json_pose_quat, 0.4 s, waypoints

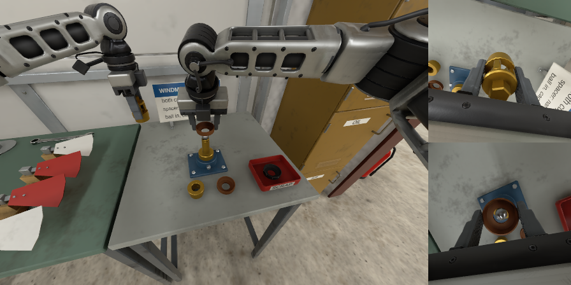R 478 10 161, 35 0 -94, 0 -100 0, 53. L 531 212 183, 0 -1 -100, 98 19 0, 43. Base. Head -2 40. Camera 125 -3 396, 76 -3 -65, -4 -100 0
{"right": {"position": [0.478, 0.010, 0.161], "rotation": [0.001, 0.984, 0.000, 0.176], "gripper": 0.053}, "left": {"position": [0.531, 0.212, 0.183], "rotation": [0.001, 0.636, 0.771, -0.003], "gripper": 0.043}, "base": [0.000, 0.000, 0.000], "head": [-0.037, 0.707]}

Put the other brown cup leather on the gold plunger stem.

{"right": {"position": [0.475, 0.012, 0.156], "rotation": [0.001, 0.985, 0.001, 0.174], "gripper": 0.051}, "left": {"position": [0.531, 0.211, 0.184], "gripper": 0.034}}
